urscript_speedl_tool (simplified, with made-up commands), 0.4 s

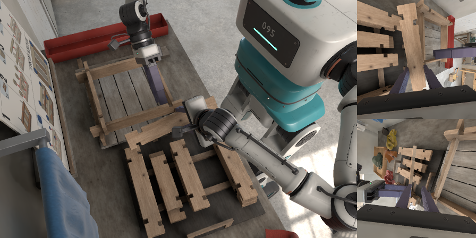R -50 712 534, 29 75 -59, -33 66 67, 34. L 21 746 487, -30 76 57, -36 -65 67, 49. Base. Camera 1709, 1 84 54, 100 -1 0

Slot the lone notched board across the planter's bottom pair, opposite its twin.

right: speedl(in_tool([-0.030, -0.031, 0.015, 0.12, 0.18, 0.19]), a=5)
right: rq_move(186)
left: speedl(in_tool([0.002, 0.028, 0.007, -0.18, -0.22, 0.23]), a=5)
left: rq_move(177)
set_base([0.000, 0.000, 0.000])
